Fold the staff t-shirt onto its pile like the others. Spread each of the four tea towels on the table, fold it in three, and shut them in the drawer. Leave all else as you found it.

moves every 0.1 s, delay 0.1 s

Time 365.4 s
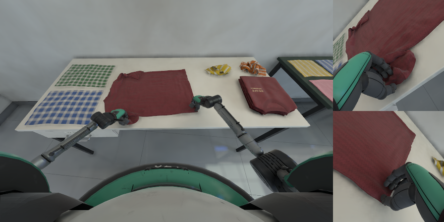C555 R547655362500600501478499597018t515529625i521562626m504563625r488564621l472565609e580592260 L432654336500600501492501400019t515470624i521435626m504435625r488436622l472434609e391580239 E500554

Rt500506500i500493500m500495500r500495500l500495500 Lt500496500i500506500m500505500r500506500l501505500
Rt500506500i500492499m500495500l500495500 Lt500496500i500506500m500505500r500506500l501505500
Rt500506500i500491499m500495500r500495500l500495500 Lt500496500i500507499r500506500l500505500
Rt500507499i500492498m500494499r500495500l500495500 Lt500495500i500507499m500505500r500506500l500505500
Rt500508499m500494499r500495500l500495500 Lt500495500i500506500m500505500r500506500l500505500
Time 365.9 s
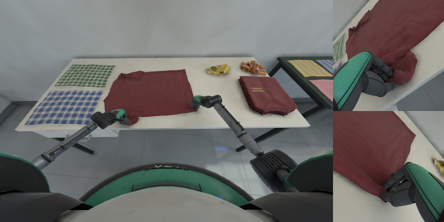C555 R547655362500600501478499597002t515536625i521552626m504555626r488556621l472556609e580592260 L432654336500600501492501400005t515464625i521445626m504443625r488446622l472443609e391580239 E500554

Rt500504499m500494500r500495500l500495500 Lt500495500i500505500m500504500r500506500l500505500
Ri499498500m500494500r500495500l500495500 Lt500494499i500506498m500505500l500505500
Rt501510497i499495498m500498498r500495500 Lt500492499i500504499m500505500l500504500
Rt502525491i498488495m501495496 Lt500496499m500505500
Rt504537483i498482492m501492495 Lt501490497i499506498m500502499
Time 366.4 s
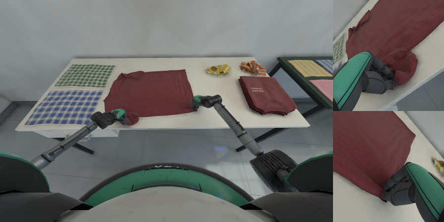C555 R547655362500600501478499597000t514536626i521550626m503550626r488549622l472550609e580592260 L432653336500600501492501400000t515462626i521448626m504448626r488453622l472450609e391580239 E500554

Rt505541480i498481491m501490495 Lt502476491i499514495m501506497
Lt504463483i498520491m501509495
Lt505461480i497522490m501510495
Ri498479490
hold
hold
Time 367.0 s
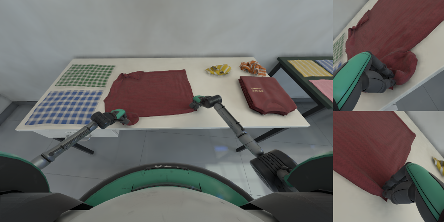C555 R547655362500600501478499597000t514540625i521551626m503550625r488547622l472549609e580592260 L432654336500600501492501400000t515460625i522448626m504450625r488453622l472451609e391580239 E500554

R500501500 L500500499m501509495
R500498499 L500495499
R500493498 L500486498
R501488497 L499478496i497523489
R501487495 L499474492
R501489494 L498476488
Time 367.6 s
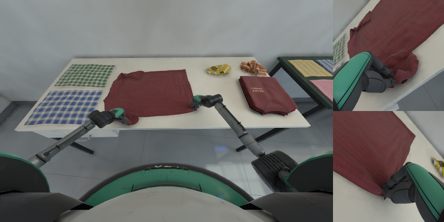C556 R547652360500600500478500598000t514542625i522552626m503549625r488547622l472549609e582592258 L432647334500600500492500400000t515458625i522447627m503451625r488453622l472451609e388576237 E500554

R501491494 L496479482t505465481
R501493493 L494481477
R501496492 L494485472500500500500
R502497493 L494488472
R502498495 L496493477e486475491
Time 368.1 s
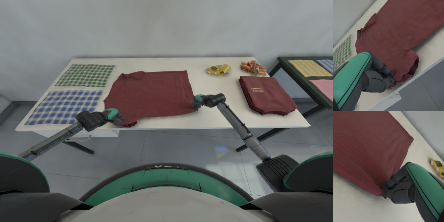C555 R548648357500600500478500598000t514542625i522552626m503549625r488547622l472549609e584592255 L429638323500600500492500400000t515456624i521445627m503451625r488453622l472451609e379564230 E500554

R501499496 L497496485
L499499493
hold
hold
hold
